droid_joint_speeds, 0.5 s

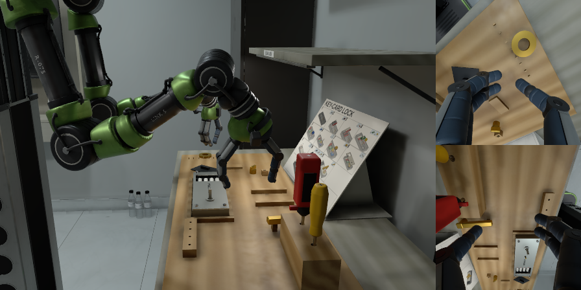R joints 19 11 113 19 -87 163, 544 -327 187, 0 9 -100, -100 -9 -1, 82, tips 0 -51 145, 12 49 147, -12 49 146. L joints 7 -1 112 -26 -80 -140, 488 317 96, 0 1 -100, 66 75 1, 21, tips 0 20 145, 12 -19 146, -12 -19 146. Torso joints 719. Base. Camera 439 -1056 465, 5 96 -27, 100 -5 0

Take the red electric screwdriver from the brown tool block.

[-0.21, 0.37, -0.51, -0.19, 0.17, 0.01, 0.35, 0.000, 0.000, 0.000, 0.000, 0.000, 0.000, 0.000, 0.000, 0.000, 0.00, 0.00, 0.01, 0.00, 0.00, 0.00, 0.83, 0.000, 0.000, 0.000, 0.000, 0.000, 0.000, 0.000, 0.000, 0.000, 0.000, 0.000, 0.000, 0.000]
